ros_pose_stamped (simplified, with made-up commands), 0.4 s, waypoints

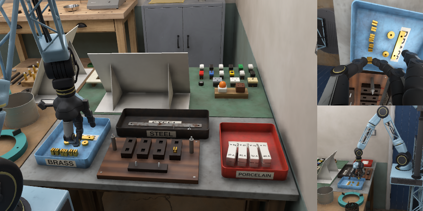R 521 44 64, 0 0 -100, 99 13 0, 10, tips 0 -19 175, 30 95 176, 0 14 177, -30 95 176. Camera -278 -450 686, 84 20 -50, 20 -98 -6
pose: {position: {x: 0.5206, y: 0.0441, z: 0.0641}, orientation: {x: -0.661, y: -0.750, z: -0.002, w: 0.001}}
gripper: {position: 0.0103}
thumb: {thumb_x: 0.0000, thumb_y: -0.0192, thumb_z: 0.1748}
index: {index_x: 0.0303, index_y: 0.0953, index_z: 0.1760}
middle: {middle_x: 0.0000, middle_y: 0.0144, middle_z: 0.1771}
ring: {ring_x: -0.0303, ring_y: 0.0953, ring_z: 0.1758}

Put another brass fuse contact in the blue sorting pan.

pose: {position: {x: 0.5198, y: 0.0437, z: 0.0399}, orientation: {x: -0.658, y: -0.753, z: -0.002, w: 0.001}}
gripper: {position: 0.0000}
thumb: {thumb_x: 0.0000, thumb_y: -0.0086, thumb_z: 0.1708}
index: {index_x: 0.0303, index_y: 0.0952, index_z: 0.1761}
middle: {middle_x: 0.0000, middle_y: -0.0012, middle_z: 0.1705}
ring: {ring_x: -0.0303, ring_y: 0.0962, ring_z: 0.1757}
